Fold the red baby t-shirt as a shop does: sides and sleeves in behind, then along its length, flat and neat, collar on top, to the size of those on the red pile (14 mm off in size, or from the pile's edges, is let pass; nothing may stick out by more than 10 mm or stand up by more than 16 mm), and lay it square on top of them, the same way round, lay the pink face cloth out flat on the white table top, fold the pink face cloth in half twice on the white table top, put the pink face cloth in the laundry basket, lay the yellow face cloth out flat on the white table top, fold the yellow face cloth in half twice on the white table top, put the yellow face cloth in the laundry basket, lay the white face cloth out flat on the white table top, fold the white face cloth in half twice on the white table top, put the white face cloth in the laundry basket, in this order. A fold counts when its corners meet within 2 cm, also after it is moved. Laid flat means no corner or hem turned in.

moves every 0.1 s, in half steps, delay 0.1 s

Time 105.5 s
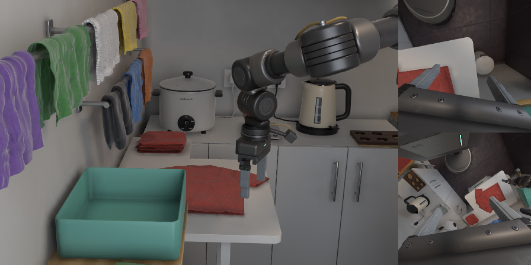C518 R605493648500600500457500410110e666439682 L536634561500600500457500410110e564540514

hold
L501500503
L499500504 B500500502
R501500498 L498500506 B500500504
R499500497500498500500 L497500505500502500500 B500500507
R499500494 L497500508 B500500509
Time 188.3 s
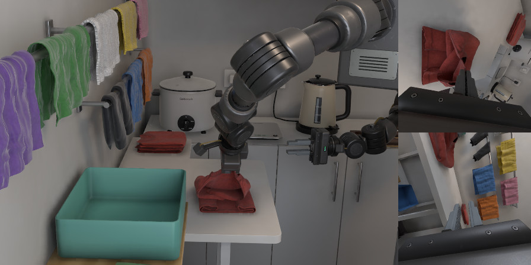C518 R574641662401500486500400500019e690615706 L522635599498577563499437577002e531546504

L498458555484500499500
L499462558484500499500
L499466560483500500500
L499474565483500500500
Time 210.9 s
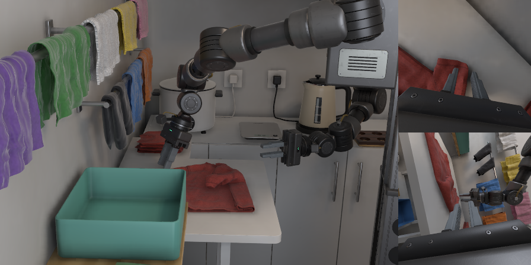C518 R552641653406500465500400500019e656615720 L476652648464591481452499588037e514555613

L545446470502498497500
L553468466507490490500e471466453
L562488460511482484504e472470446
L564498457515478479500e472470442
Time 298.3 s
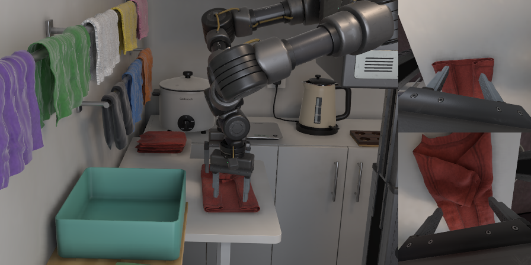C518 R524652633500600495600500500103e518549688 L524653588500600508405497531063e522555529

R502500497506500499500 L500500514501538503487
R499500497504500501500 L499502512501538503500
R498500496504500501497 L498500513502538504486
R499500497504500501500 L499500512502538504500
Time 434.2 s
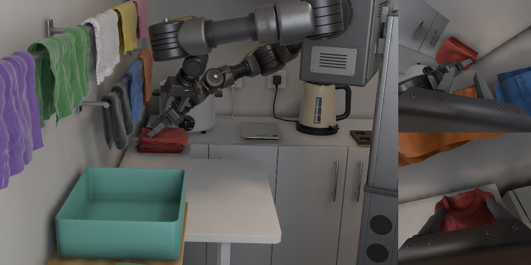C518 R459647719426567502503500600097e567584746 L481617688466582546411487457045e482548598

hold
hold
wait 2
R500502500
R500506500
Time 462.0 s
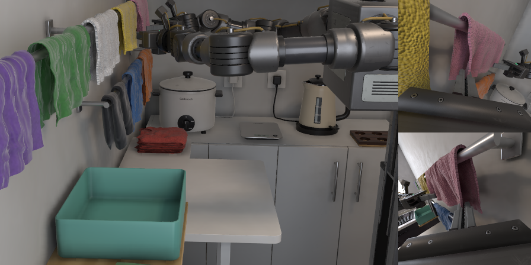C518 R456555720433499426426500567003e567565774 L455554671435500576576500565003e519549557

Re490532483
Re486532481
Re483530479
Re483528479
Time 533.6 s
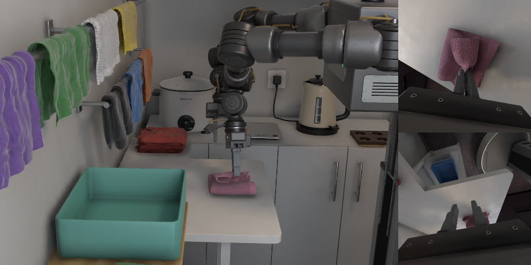C518 R523644683498590457600500497031e550553762 L531653629503594466492534594004e527551605

L502498501509500501521
L500496500513500502500
L500496500516500501519
L498496499514500500500
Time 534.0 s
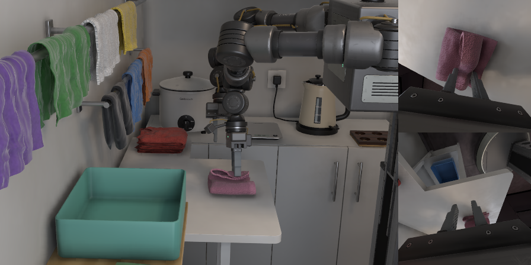C518 R523644683498590457600500497031e550553762 L531653629502596472493528596037e526550602

L500498500512500501522
L500498500512500501500
L502498501512500501523
L500498500510500500500e493490478
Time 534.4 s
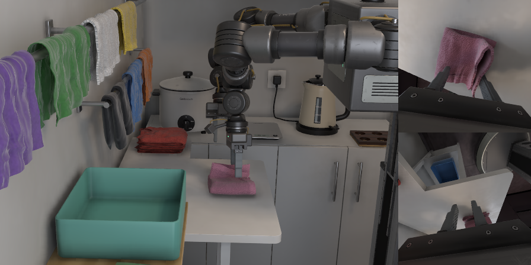C518 R523644683498590457600500497031e550553762 L531653629502598480492520598073e524549595

L501498498509500501500
hold
hold
hold
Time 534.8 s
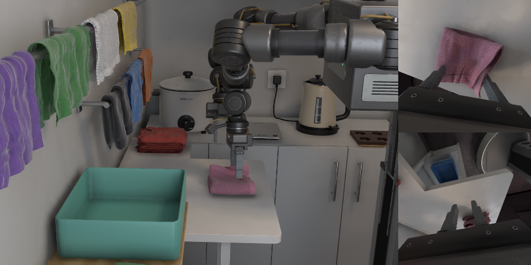C518 R523645683498591458600500497031e550553761 L531652629501599485492515599085e522548591

hold
L500500510503500499500
L501502520506500499500
L501502527507500500500
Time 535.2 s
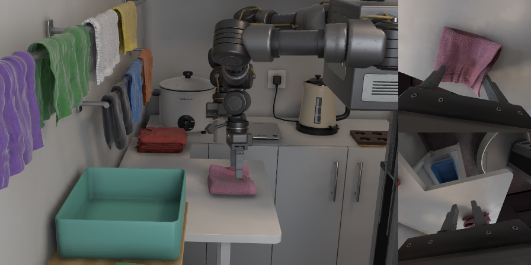C518 R523645683498591458600500497031e550553761 L531652630501599486492514599085e522548591

L501502527
L501502527504498501500
L502500526507498500500
L501488516509500501500
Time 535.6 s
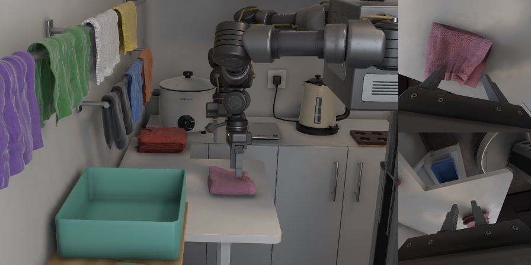C518 R523644683498590457600500497031e550553761 L531653636501599490492510599085e523549593

L501474503509500501500
L499464497509500501500
L499462494507500500500
L501462496507500500500
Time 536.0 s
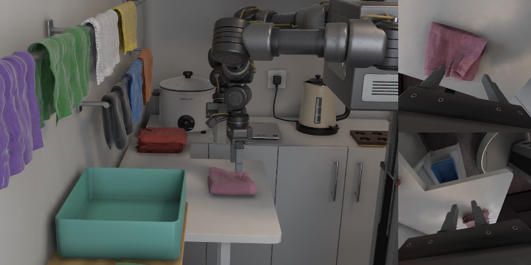C518 R523644683498591457600500497031e550553761 L531648637500600496491504600085e522547590

L501464496507500500500
L501478498
L500490500503500499500
hold
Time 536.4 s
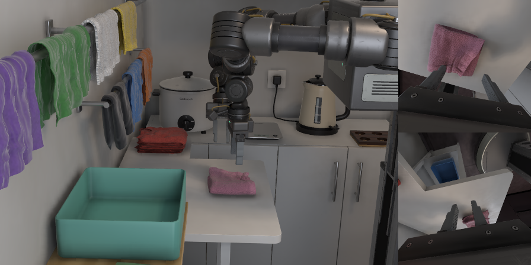C518 R523644683498591457600500497031e550553761 L531642636500600500492500600085e521542585

hold
hold
L507508497502504501487
L513516499503510499474
L517520497504512501500
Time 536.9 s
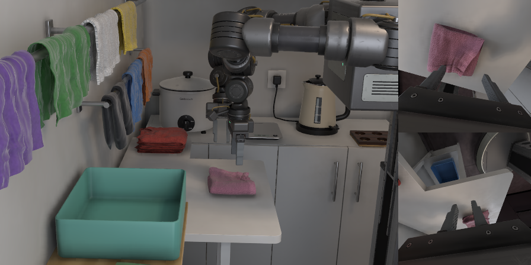C518 R523644683498590457600500497031e550553761 L532643636500600501493499600085e521542585

L516520499504514501468
L517520500504512501500
L517520500504512501484
L517520500504512501500
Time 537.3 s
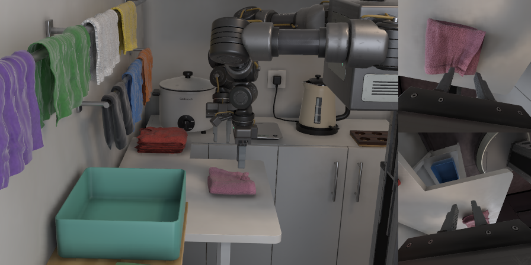C518 R523644683498591458600500497031e550553761 L535647636500600503502497600039e521546584

L516520499504512501500
L510522500503508499500
L503524499
L500524500
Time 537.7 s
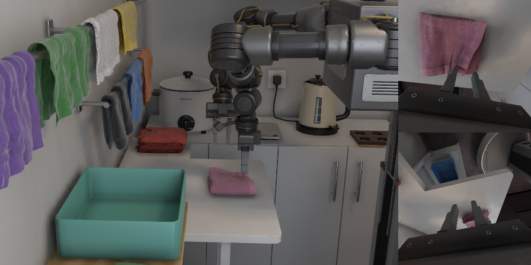C518 R523644683498591458600500497031e550553761 L538651636500600506508494599033e521549583

L500524500
L500520500
L500514500
L500510500
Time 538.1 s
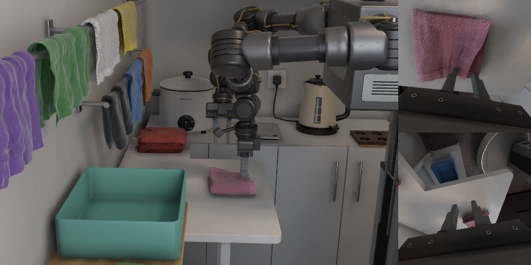C518 R523644683498591457600500497031e550553761 L537656636500600506508494599033e521553583

L501508498
L500506500
hold
hold
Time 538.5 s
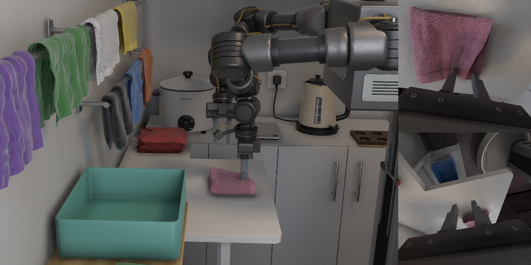C518 R523644683498591457600500497031e550553761 L538657636500600506508494599033e521554583

hold
L501500498503500499495
L501500496506500499490e495494482
L502500494507500500500
L500500493507500500495
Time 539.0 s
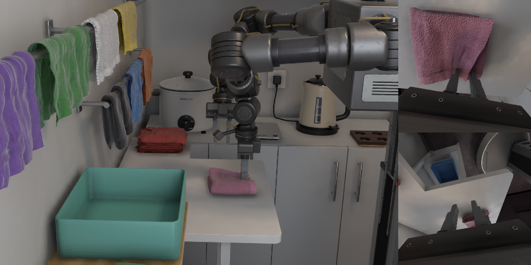C518 R523645683498590457600500497031e550553761 L538657636501600508508492599023e521554582

L500500493
L500502493501500498494
L500502493
L500502493500500500493
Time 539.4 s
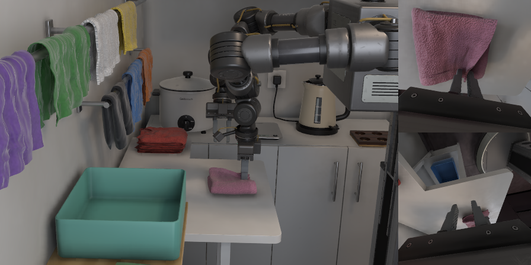C518 R523644683498591457600500497031e550553762 L538657634501599510508490599013e520554579

L500500490500500500493
L498502489
L498502492
hold
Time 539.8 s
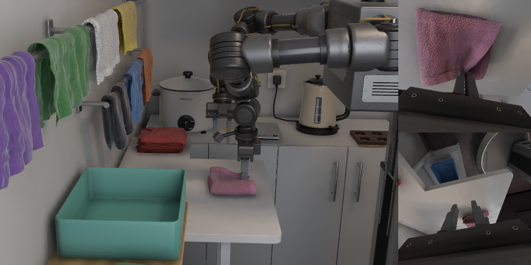C518 R523644683498590457600500497031e550553762 L537657633501599510508490599004e520554577

hold
hold
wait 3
L501496503494500501500
L500492507489500502500
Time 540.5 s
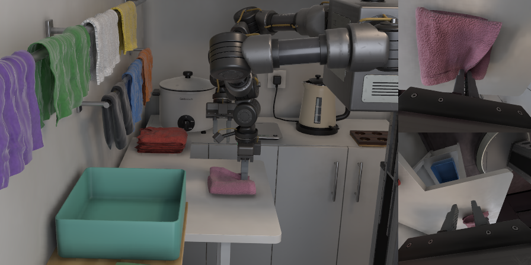C518 R523644683498591458600500497031e550553762 L537657633501599510508490599004e520554577

L501492513489500502500
L500496514490498500500
L501498513492496502500
L501500513492496502500
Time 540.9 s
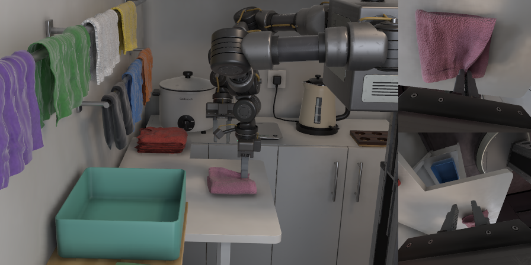C518 R523645684498590457600500497031e550553762 L537656635500600503508497600004e521553584

L501500513493498500500
L501500513493498500500
L501500513492496502500
L501500516492496502500
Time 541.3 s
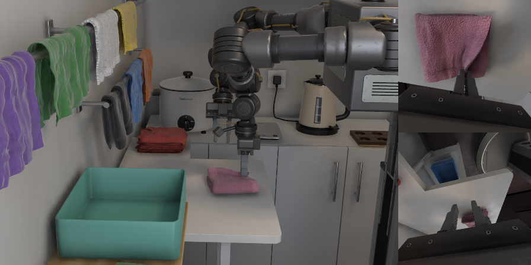C518 R523644683498591458600500497031e550553762 L538656637500600498506502600004e522552590

L500500514492496502500
L501500513493498500500e509510526
Le505508513
L501500503
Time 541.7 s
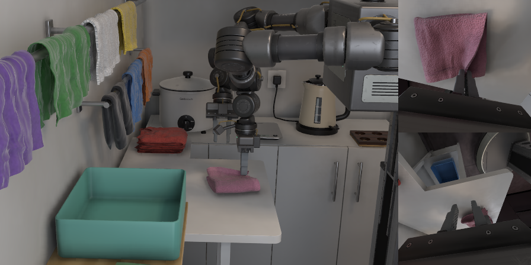C518 R523645683498590457600500497031e550553762 L538656640500600492503508600004e524553596

hold
hold
hold
R505506482491494499497 L500500500510496500500
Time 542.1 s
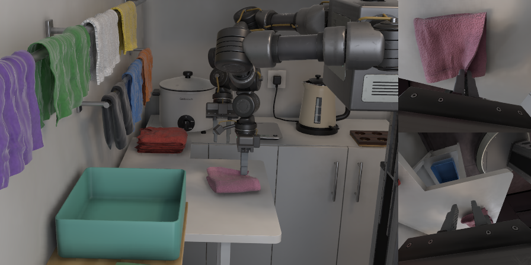C518 R523645683498591458600500497031e550553762 L538656640500600492504508600004e524553597

R511512464484486499500 L500500500522494500500
R513516453480482498500 L501500498529492501500
R514516451480482498500 L499498497530492502500
R516516453481482496500 L501498498532490500500
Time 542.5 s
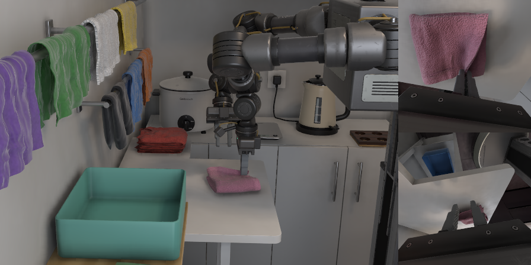C518 R524647677504586449600499506028e549557760 L538656640499600506500494600004e522555588

R516516453481482496500 L500498500532490500500
R515516454480482498500 L502498501532492500500
R515516454478482497497 L500498500530492502500
R515516454478482497500 L500498500530492502500
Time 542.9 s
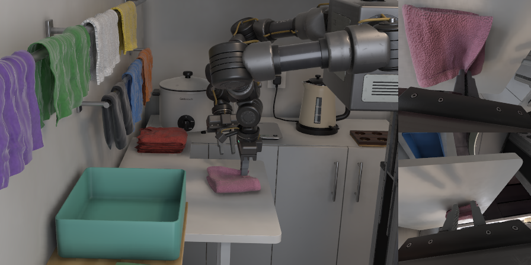C518 R527650668512578439598499518028e547563757 L538656640498596526494474596004e520559573

R515516457481484496500 L500498500530492502500
R513516460488488499500e487522474
R511518466e487516476 L498498499510498500500
R510520468e489516478
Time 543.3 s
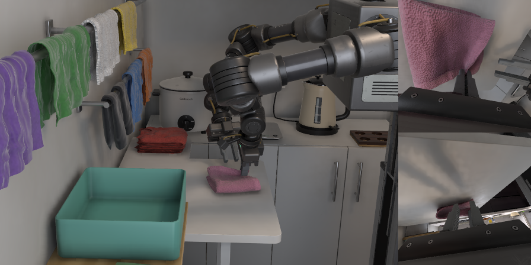C518 R530653659520571432596500528025e545569752 L538655640495591541490459590004e522565558

R511522474e492520480
R508520471e494520481 L502500501
R508520471e492518480
R507514476
